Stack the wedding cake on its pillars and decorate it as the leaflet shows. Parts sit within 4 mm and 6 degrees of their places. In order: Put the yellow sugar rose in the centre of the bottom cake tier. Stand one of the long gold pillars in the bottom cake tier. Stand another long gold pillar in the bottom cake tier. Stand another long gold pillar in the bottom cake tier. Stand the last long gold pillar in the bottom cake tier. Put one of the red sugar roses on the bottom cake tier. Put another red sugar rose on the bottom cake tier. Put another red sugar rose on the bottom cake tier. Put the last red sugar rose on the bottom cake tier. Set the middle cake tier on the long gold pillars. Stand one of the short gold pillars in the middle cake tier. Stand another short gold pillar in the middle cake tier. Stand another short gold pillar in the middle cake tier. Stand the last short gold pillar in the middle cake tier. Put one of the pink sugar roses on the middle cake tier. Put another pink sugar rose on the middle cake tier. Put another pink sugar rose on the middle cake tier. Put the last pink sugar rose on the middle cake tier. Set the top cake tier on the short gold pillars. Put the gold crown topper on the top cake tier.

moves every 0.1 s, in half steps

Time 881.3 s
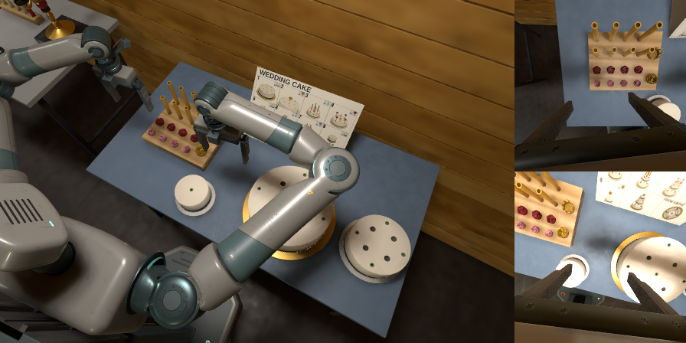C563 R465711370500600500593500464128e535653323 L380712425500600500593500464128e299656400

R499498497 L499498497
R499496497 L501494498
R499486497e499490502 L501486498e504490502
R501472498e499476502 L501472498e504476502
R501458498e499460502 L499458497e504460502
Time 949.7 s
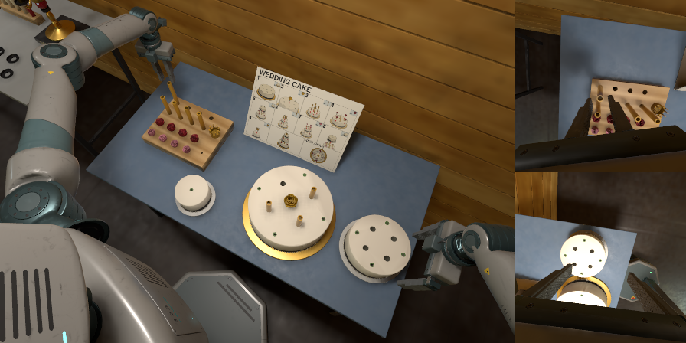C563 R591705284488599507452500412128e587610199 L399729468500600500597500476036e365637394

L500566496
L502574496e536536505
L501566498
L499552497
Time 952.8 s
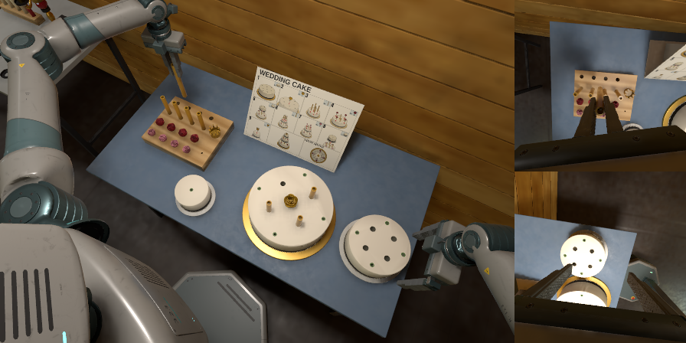C563 R591705284488599507452500412128e587610200 L420703449499600501596501473017e357626391

L608488393498508499500e529486510
L609492391498508499500
L609492391498506499500
L608492393498506499500
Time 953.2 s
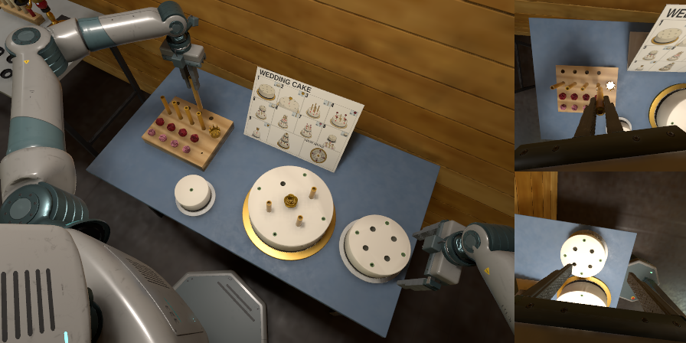C563 R591705284488599507452500412128e587610199 L437702432500600501595501469017e361624393

L608492393498506499500
L608492393498508499500e569496519
L606492392498508499500e576490518
L605492394498508499500e583488517
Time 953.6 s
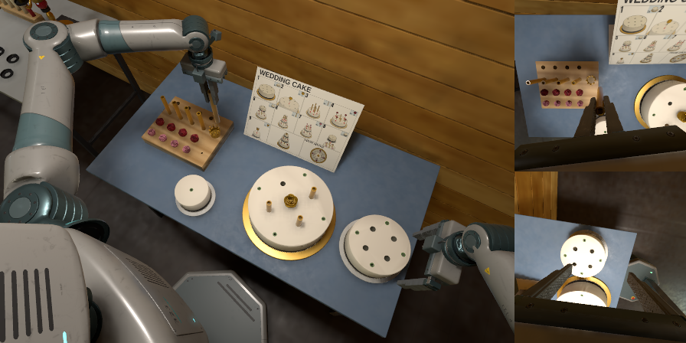C563 R591705284488599507452500412128e587610200 L453701417500600501594500465017e371623395

L605492394498506499500
L607492395500506500500
L607492395500508500500
L607492395500508500500e615494507
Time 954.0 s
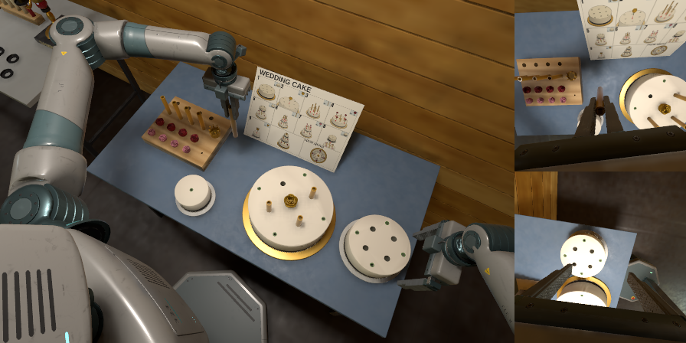C563 R591705284488599507452500412128e587610199 L473700398499600501592501461017e386622398

L607492395498508499500e615492502
L605492394498506499500e618492497
L605492394498506499500e621494492
L605492394501506498500e626496485
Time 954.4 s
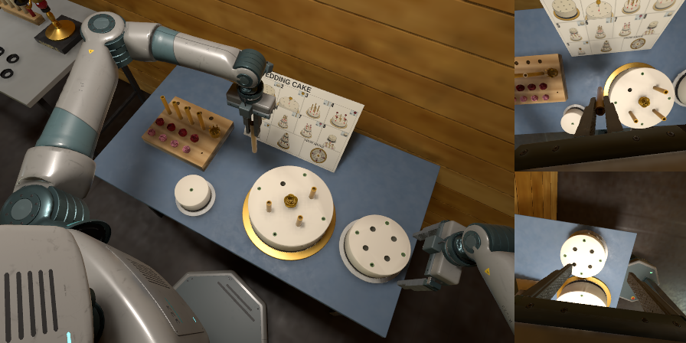C563 R591705284488599507452500412128e587611199 L490699381499600500591501458017e405620398

L607494395501508498500e630496478
L604502396501508498500
L595528405498508499500
L581556420498506499500
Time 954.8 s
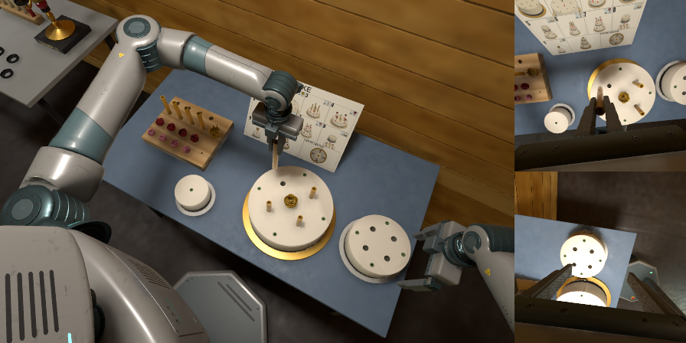C563 R591705284488599507452500412128e587611199 L507701365499600500589501454017e426620394

L555574445498506499500
L529576470
L509552487
L500528496501502498500
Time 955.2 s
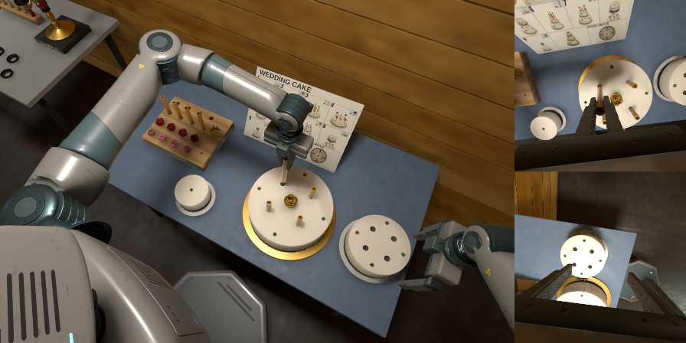C563 R591705284488599507452500412128e587611199 L513712359499600500588500452017e435628391

hold
hold
hold
hold
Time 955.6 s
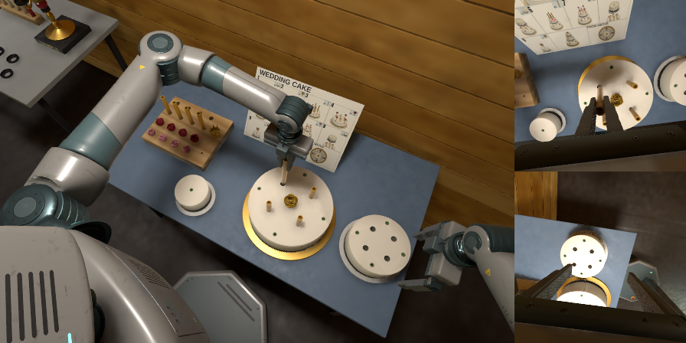C563 R591705284488599507452500412128e587611199 L513712359500600500587500451017e435629391

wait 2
L495498502
L494498504
hold
L495500502
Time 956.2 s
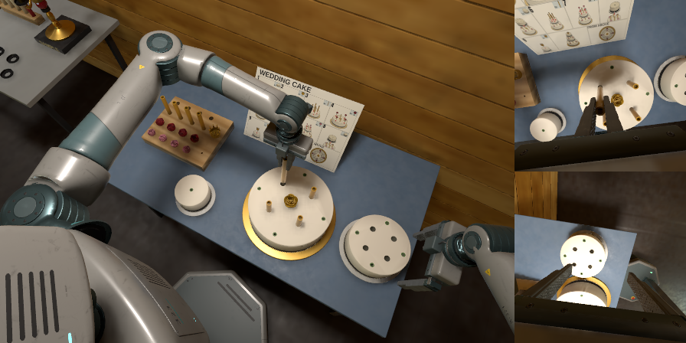C563 R591705284488599507452500412128e587611199 L513712360500600500587500451017e435629391

hold
hold
hold
L498506499
L499516497
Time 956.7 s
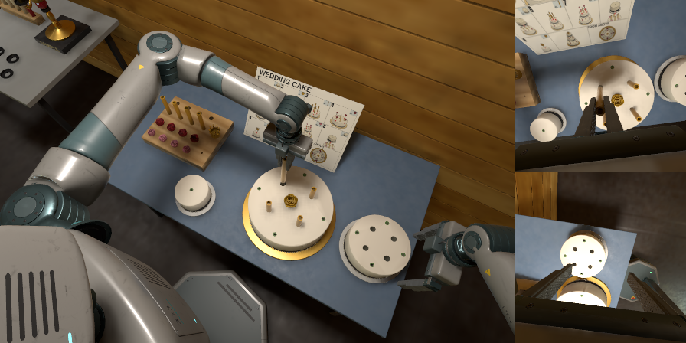C563 R591705284488599507452500412128e587611199 L512713360500600500587500451017e435629391

L499522497e506510496
Re502502510 L498522499
L498518499
L496520498
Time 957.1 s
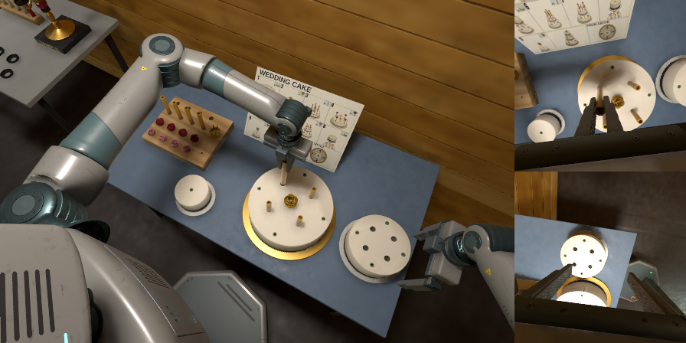C563 R591705284488599507452500412128e588610199 L513717360500600500587500451017e435631390

L496518498e503508499
L496522500
L497534501
L497548501
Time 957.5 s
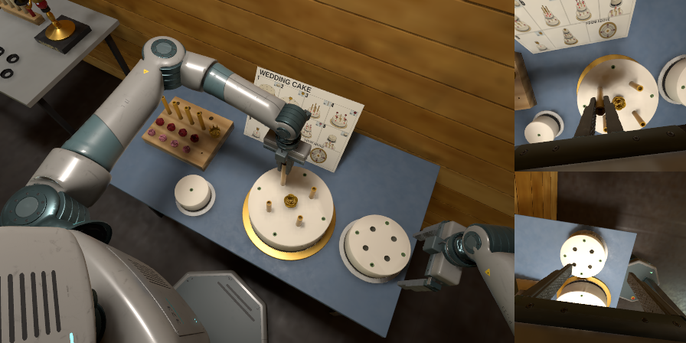C563 R591705284488599507452500412128e587611199 L513721360500600500587500451017e436633390

L497568501
L498582499
L498586499
L498582499e508550488
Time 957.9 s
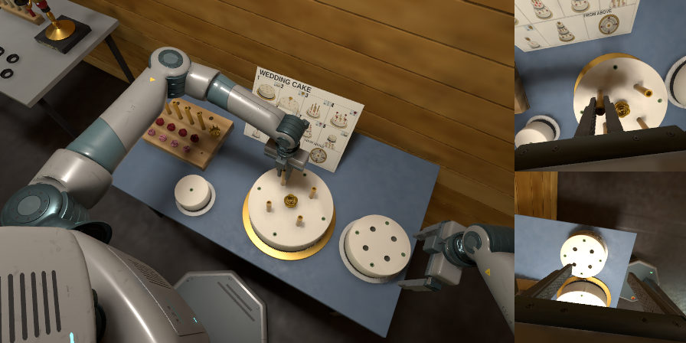C563 R591705284488599507452500412128e587611199 L513733360499600500587501452017e437641389

L496566500e507536490
L496546500
L496528498
L498514499
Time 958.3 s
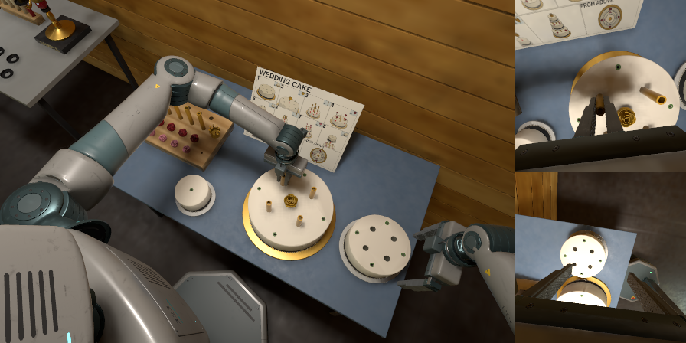C563 R591705284488599507452500412128e587611199 L513742360500600500587500451017e438645388

hold
hold
hold
L496500498498500499513
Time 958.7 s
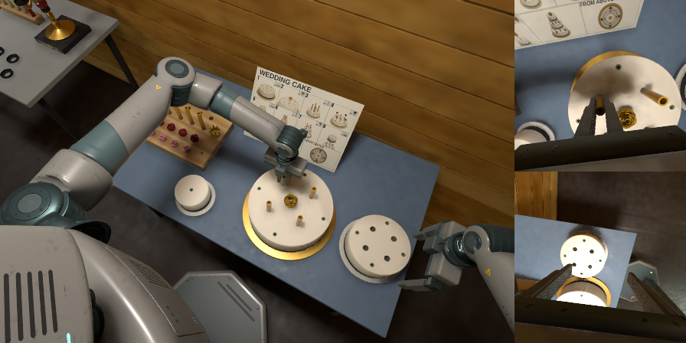C563 R591705284488599507452500412128e587611199 L513743360500600500587501451017e438646388

hold
hold
L497496501
L497482501
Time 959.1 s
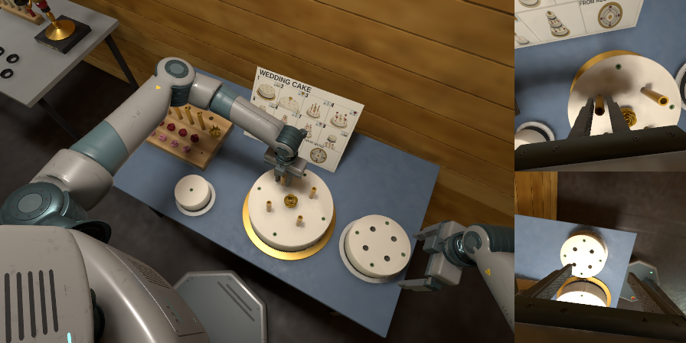C563 R591705284488599507452500412128e587611199 L513743360500600500587500451030e438646388

L497456501
L495420502
L491388504
L471388517500496500500e467430521
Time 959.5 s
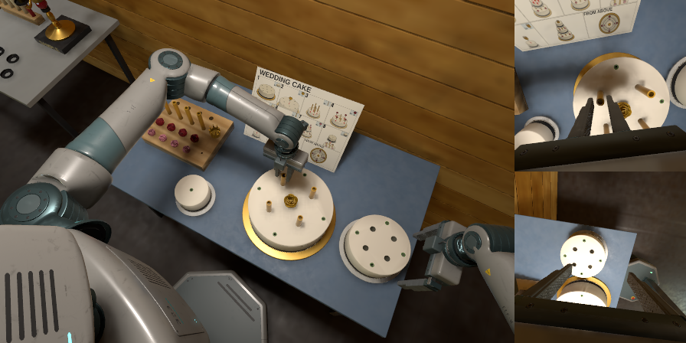C563 R591705284488599507452500412128e587611199 L512730360500600500588500452030e436641389

L438416538500488500500e434444529
L407458560500480500500
L387496573500474500500
L380520578500472500500
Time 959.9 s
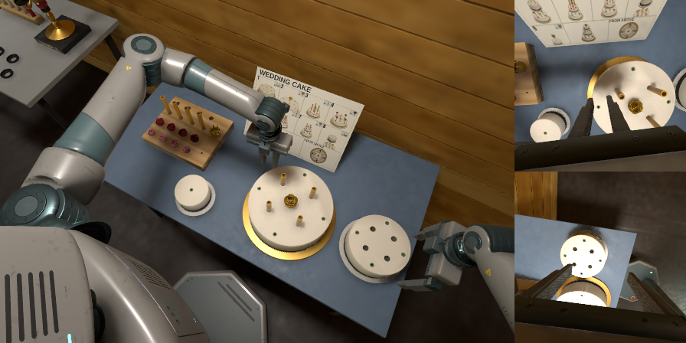C563 R591705284488599507452500412128e587611199 L498724369501600500592500461030e422633395

L377532579500470500500
L377534579499470502500e378512515
L377536579499470502500e379510508
L377536579500472500522e380508502
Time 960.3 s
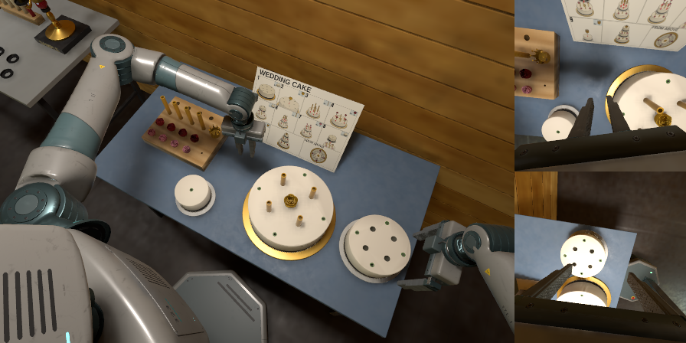C563 R591705284488599507452500412128e587611199 L479729383500600500597500477030e401636398

L377536579500472500500e383512497
L377536579502470501500e387508492
L380536578502470501500e396510488
L380534578502470501500e398504484
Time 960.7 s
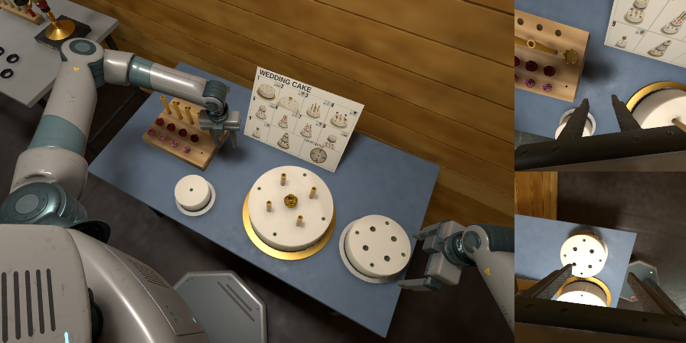C563 R591705284488599507452500412128e587611199 L459735396500600500600500494052e381637397

L380534578500470500500
L377534579500470500500
L378536577500470500500
L381538576500472500500
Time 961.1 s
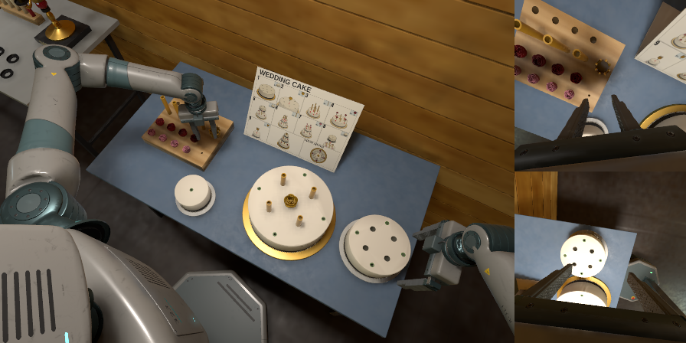C563 R591705284488599507452500412128e587611199 L439742409500600500599500511052e365638393

L385546576502472501500e441506479
L403552563502474501500
L434562543502476501500
L462554521
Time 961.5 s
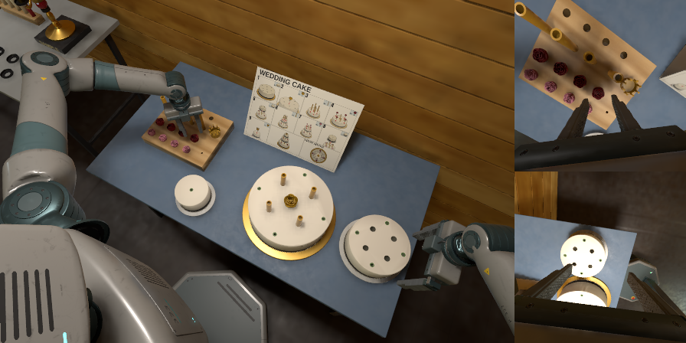C563 R591705284488599507452500412128e587611199 L425751419500600500597500525052e356640390

L485536508502490501500
L495514502
hold
L499498497500500500500
hold
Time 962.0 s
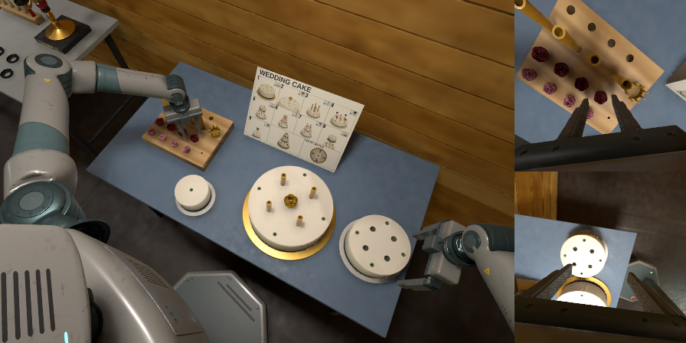C563 R591705284488599507452500412128e587611199 L423754419500600500596500528052e357641390

hold
L501510498
L504524497
L502538496
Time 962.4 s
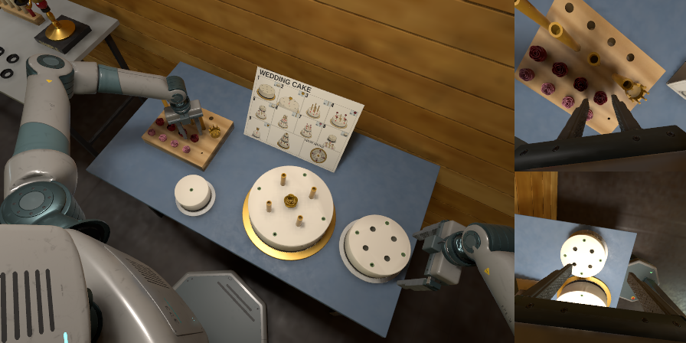C563 R591705284488599507452500412128e587611199 L424756419500600500596500528052e358642390

L501544498
L501540498
L499530497
L498518499
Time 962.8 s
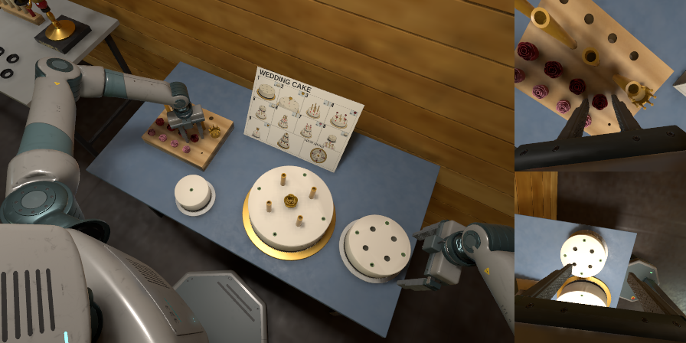C563 R591705284488599507452500412128e587611199 L424763419500600500596500528052e360645391

L498510499
hold
hold
hold
L499498497500500500479
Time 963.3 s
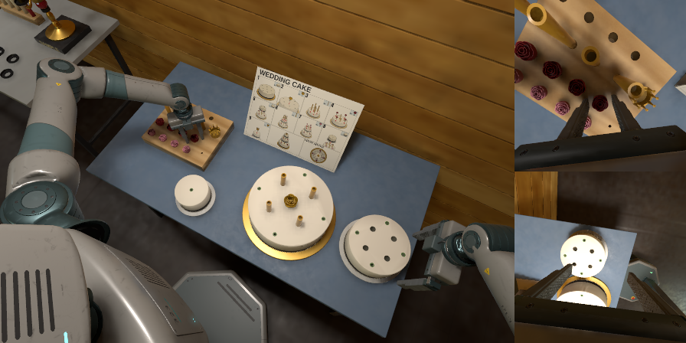C563 R591705284488599507452500412128e587611199 L424764419500600500596500528052e361646391

hold
hold
hold
hold
L501498498500500500496
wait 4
